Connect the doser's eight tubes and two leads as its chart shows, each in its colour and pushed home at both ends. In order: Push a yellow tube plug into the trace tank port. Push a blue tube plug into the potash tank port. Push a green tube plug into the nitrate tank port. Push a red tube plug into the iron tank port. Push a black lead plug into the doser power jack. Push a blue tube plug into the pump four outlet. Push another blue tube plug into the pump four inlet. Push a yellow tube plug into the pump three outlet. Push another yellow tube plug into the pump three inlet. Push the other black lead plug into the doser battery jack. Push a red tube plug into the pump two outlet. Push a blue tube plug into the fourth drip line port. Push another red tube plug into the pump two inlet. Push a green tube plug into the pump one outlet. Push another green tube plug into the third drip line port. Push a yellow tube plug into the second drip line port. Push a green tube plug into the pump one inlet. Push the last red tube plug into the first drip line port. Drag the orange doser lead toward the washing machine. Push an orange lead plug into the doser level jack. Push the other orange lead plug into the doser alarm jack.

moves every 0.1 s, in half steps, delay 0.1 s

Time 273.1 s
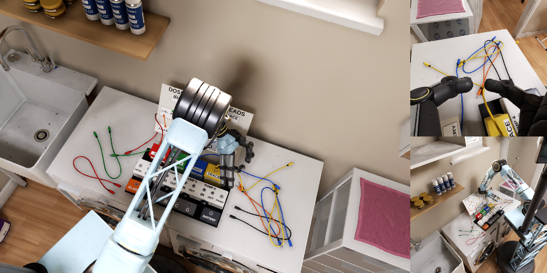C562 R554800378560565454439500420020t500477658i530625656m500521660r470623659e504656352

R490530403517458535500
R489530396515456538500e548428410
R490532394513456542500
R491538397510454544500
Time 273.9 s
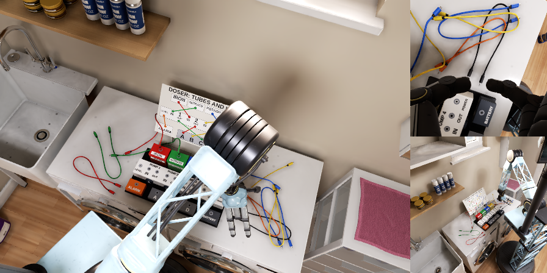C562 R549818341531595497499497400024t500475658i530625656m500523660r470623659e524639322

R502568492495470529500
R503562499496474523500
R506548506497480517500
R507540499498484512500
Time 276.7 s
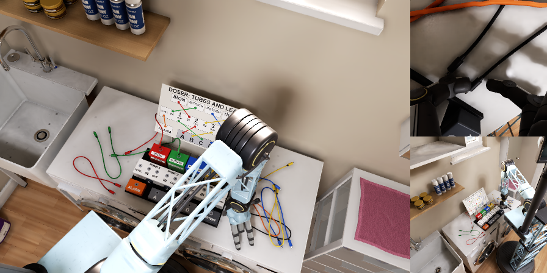C562 R545850337501600497533497406024t500475658i530625656m500523660r470623659e530667338

R497500501
Rt500504500m500495500
Rt500503500m500495500
Rm500495500
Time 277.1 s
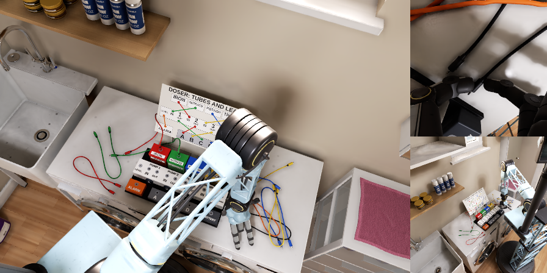C562 R545851337501600497533497406014t500481658i530625656m500518660r470622659e530667338

Rt500500499i500499501m500498499
Rt500504497i500494505m500491495r500499500
Rt500509494i500493506m500484490r500496503
Rt500513492i500493506m500480487r500494505
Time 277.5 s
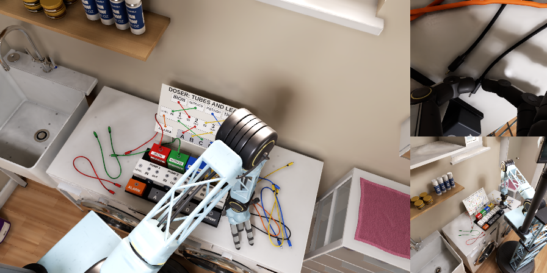C562 R545850337501600497534497406008t500482657i530624658m500514659r470621660e530667338

Rt500511494i500492506m500485491r500494504
Rt500510496i500492506m500486493r500495504
Rt500507497i500492506m500490495r500495503
Ri500492505r500497502
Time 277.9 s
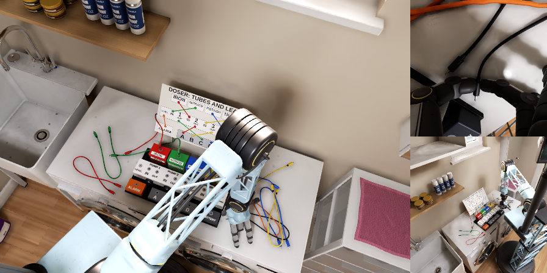C562 R545850337501600497534497406004t500484656i530614666m500512658r470611668e530667338

R500500500t500508496i500492505m500487493
R500496500t500509495i500492505m500485491r500495503
R500492500t500511494i500492505m500483490
R499490502t500512493i500492504m500480488
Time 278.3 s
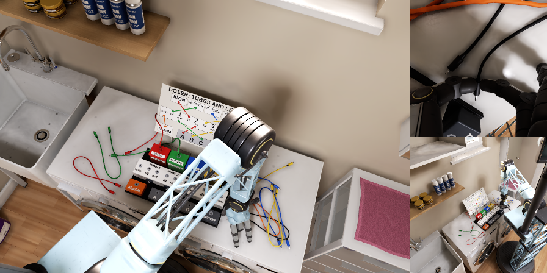C562 R545850337501600496534496406004t500485657i530607670m500512659r470609670e529666339

R500488500t500509495m500484491r500495503
R500488500i500496502m500485491
R500488500t500507496i500495502m500488493r500496502
R500488500t500505497i500495502m500492495
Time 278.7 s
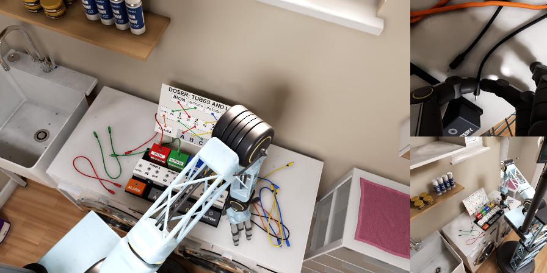C562 R545848337501600497534497406004t500485657i530599675m500512659r470603673e527664339

R502488501r500498501
R502488501r500498501
hold
hold
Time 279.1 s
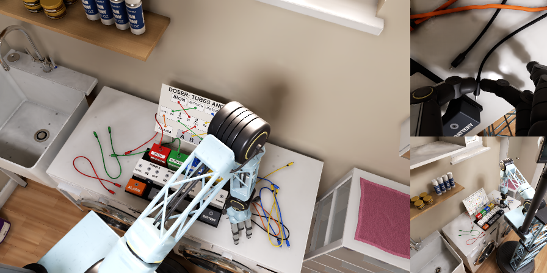C562 R545845337501600497534497406004t500485657i530594676m500512659r470600674e525662340

hold
hold
hold
R505502487498500499500
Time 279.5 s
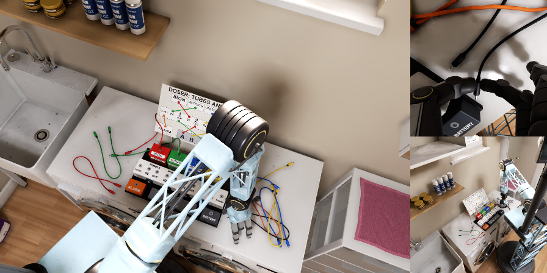C562 R545845337501600497534497406004t500485657i530594676m500512659r470599675e524662341

R511504472496500500500
R514508462495500502500
R513512464494500503500
R509520475493500501500
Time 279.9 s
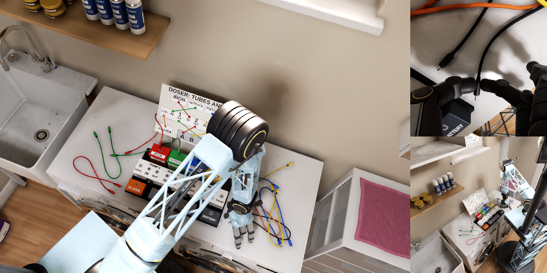C562 R547846331501600494534494406004t500485657i530594676m500512659r470599675e524664341

R504524489494500499500
R499516497
hold
Rt500506496m500489493r500499500
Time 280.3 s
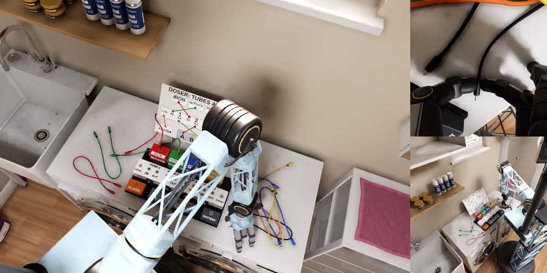C562 R548850329501600490534491406004t500485657i530595676m500512659r470599675e522669346

Rt500507495i500500501m500487492
R500502500501500503500t500509494i500501500m500485490r500499500
Rt500506496i500499500m500490494
Rt500501499i500500499m500498499
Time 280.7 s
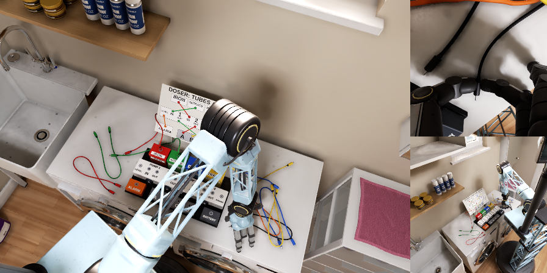C562 R547850329500599490534490406004t500485657i530595676m500512659r470598675e521669347

Rt500499500i500499500m500501500r500501500
hold
Rt500499500m500501500
Rt500498500m500502500
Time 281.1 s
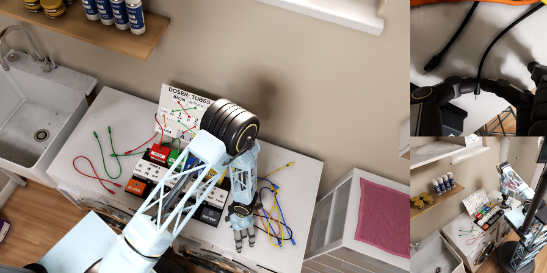C562 R547850329500599490534490406006t500484657i530595676m500513659r470599675e521669347

Rt500496500m500504500
hold
hold
Rt500499500
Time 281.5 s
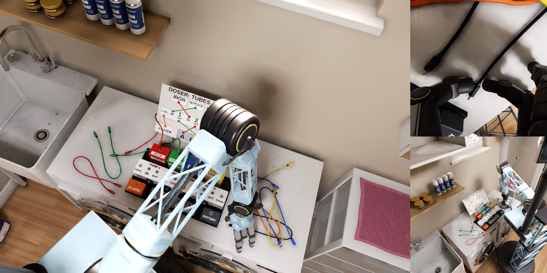C562 R547850329500599490534490406012t500481657i530595676m500516659r470599675e521669347

R500496500i500498501
R500488500502502501500
R503484502502504501500i500498501
R508486502501506503500i500511495m500501500r500510494
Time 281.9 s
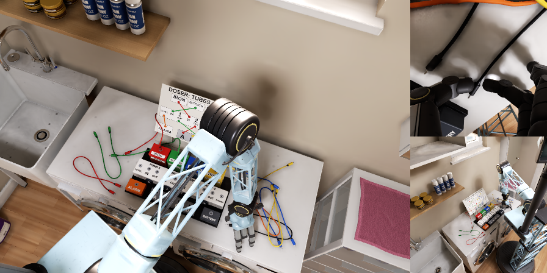C562 R548848329500600490533491406013t500480657i530594676m500517659r470599675e521668347

R509492505501506503500t500500501i500517491r500515491
R505496503i500517491r500516490
R503498499500502500500i500516489r500515489
Ri500514489r500511491
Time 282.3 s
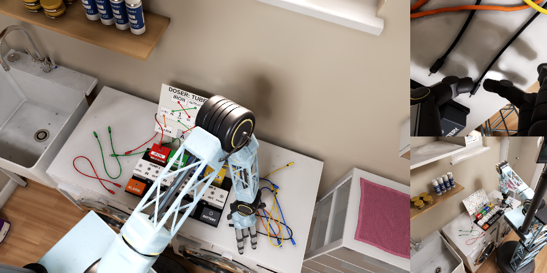C562 R549847329498600491530492405014t500480658i530611668m500518660r470614666e518668349

Ri500511491r500508493
hold
hold
R500486500m500500501r500501499
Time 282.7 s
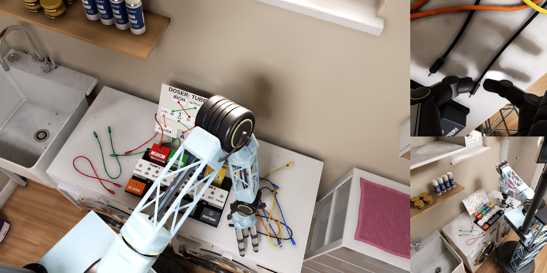C562 R549847329498600491530492405014t500480658i530624658m500518660r470624658e518668349

R500470500
R500460500500508500500
R498462499498520499500
R495482497498534499500
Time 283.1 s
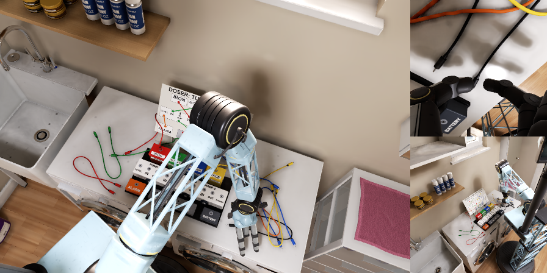C562 R549840329498600491523491403015t500480658i530624657m500518660r470624657e512663350

R492508493499544497500
R493524492501544498500
R497526494500538500500
R499526497500526500500
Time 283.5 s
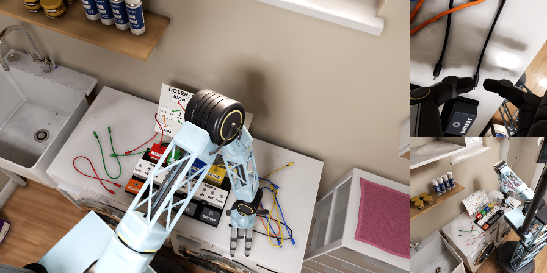C562 R547842328496600491496491400015t500480658i530624657m500518660r470624657e511665352

R499528502500512500500
R500522500
R501510498500500500500
hold
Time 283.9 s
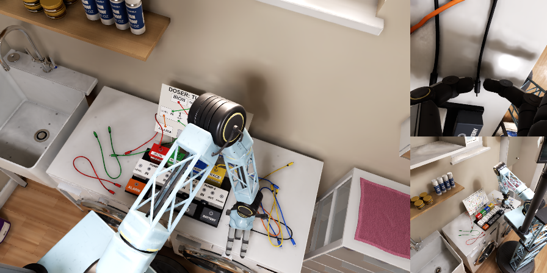C562 R547847328495599491488490401015t500480658i530624657m500518660r470624657e513671354

hold
hold
R497502498
R492504498
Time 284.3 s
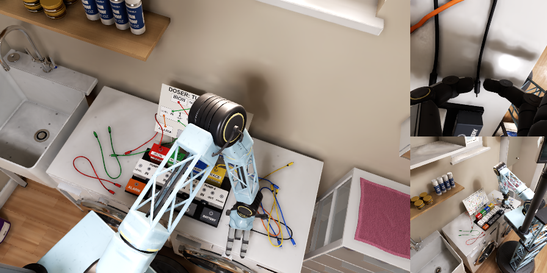C562 R547847328495599491488491401015t500480658i530624657m500518660r470624657e513671353

R489506499
R491508500
R493508501
R494508499
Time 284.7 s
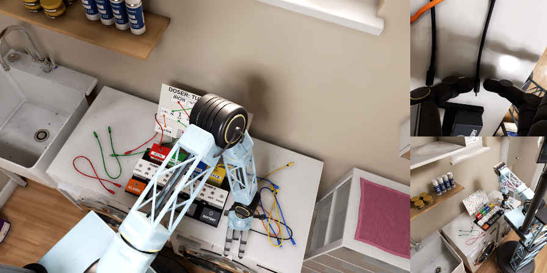C562 R545849328495599491488491401015t500480658i530624657m500518660r470624657e514671353

R492510498
R494508499
R497504501
hold
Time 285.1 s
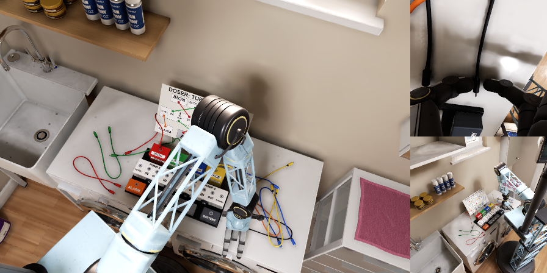C562 R544850328495599491488491401015t500480658i530624657m500518660r470624657e515672353

Rt500502500m500498500
Rt500505500m500495500
Rm500494500
Rt500504500m500494500
Rt500504500m500494500
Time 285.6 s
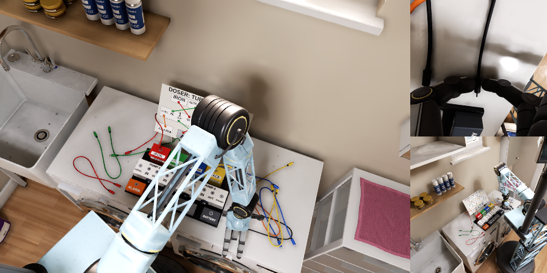C562 R544850328495599491488491401007t500483658i530624657m500514661r470624657e515672353

Rt500502498i500499501m500495496r500499501
Ri500496503m500495496r500496504
Rt500503498i500495504m500493496r500495505
Rt500504498i500495504r500494505
